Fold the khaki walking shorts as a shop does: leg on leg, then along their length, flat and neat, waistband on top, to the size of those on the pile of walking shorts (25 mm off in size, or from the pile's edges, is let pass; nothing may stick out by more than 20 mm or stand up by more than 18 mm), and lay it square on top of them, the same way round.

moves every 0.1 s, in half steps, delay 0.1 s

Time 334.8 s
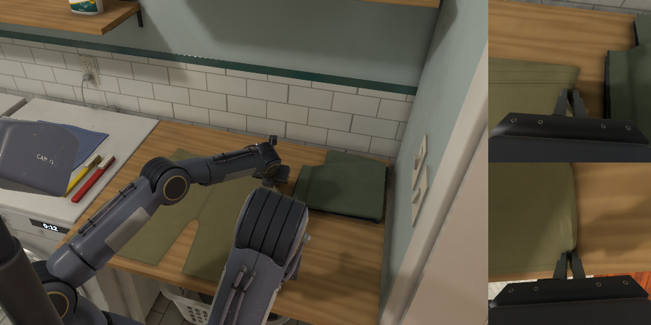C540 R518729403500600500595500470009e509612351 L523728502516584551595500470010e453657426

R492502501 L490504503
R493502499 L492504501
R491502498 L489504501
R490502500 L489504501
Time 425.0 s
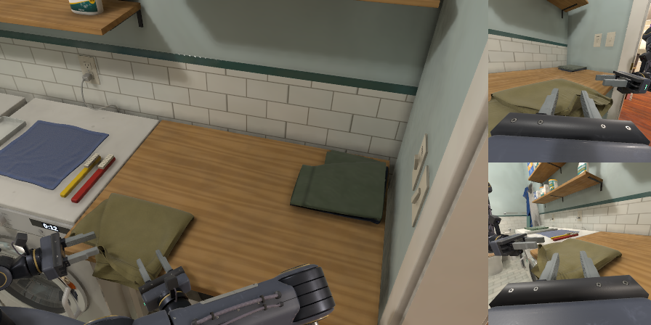C540 R438712414447497585585496552045e525661355 L401712427592497539539504408043e305651422

R519500479496498502500 L474498494497502500503
R522498482 L471498498497500500500
R527496483496500502500 L469498501496500502500
R529496482494502501500 L465496503495498503500
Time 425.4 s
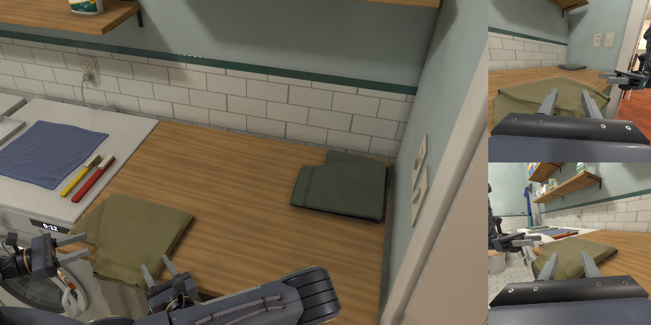C540 R442712411447498585585498553045e527658351 L395712426592498538538502408046e302648420

R531494481493502502504 L463492504493498502503
R532492482492502504500 L462492503492498501500
R534490483492504504505 L462492506490498503500
R530488485490504503500 L467490507489496504500
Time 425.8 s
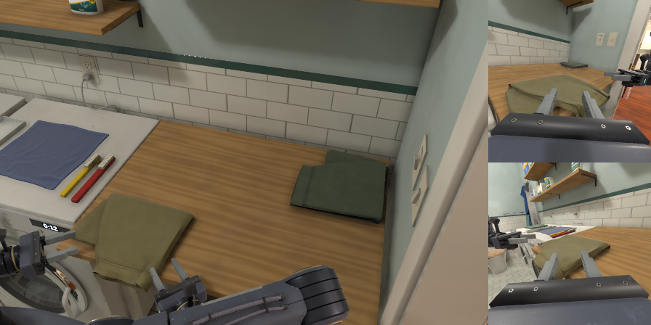C540 R449711407448502585585503552050e528651346 L387711427592502539540498408049e299642417

R526488487489504504500 L472488506489496504503
R522486492488504503500 L478484505489496504500
R520482498488504503504 L484482508489494504500
R517476501488506503500 L486476512488494506500
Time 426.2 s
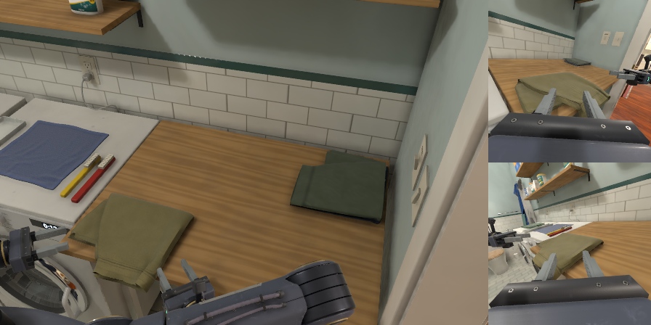C540 R454709405450508586587509549054e528643342 L382709428591508542542492410052e299634413

R519472505485508503500 L489472514487492507504
R518466509482508503500 L491464518484492508500
R518462512482510503504 L494462521483490509500
R519458518479510504500 L496458525483490509500
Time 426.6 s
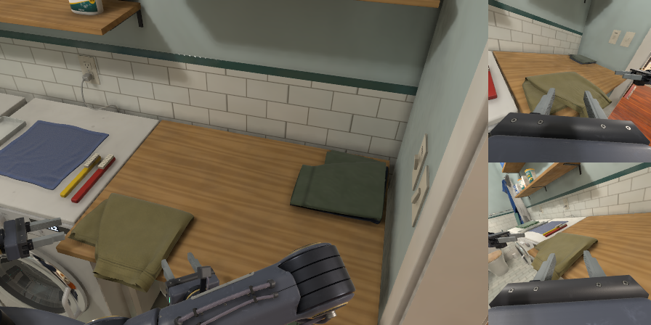C540 R458704407454516587589515544054e526630340 L380704431588516545547485413056e301622410

R518454519478512503500 L497454526480490509504
R513450523478512503500 L502452527480488509500
R511454522479512504500 L504452527480488509500
R506468515488508503500 L503468515488492506500
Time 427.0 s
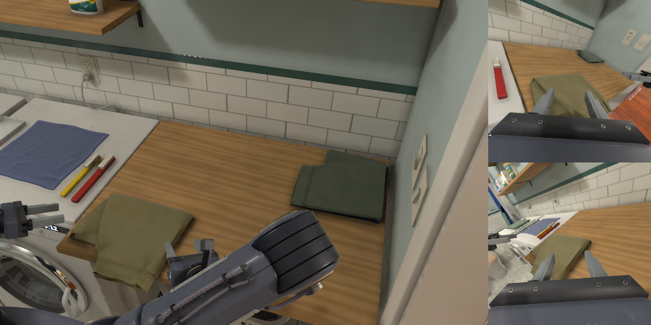C540 R461693412461530587592524532058e517610338 L380694438582530549556476421060e308604402

R503486505494504501500 L501486506495496503500
hold
hold
hold
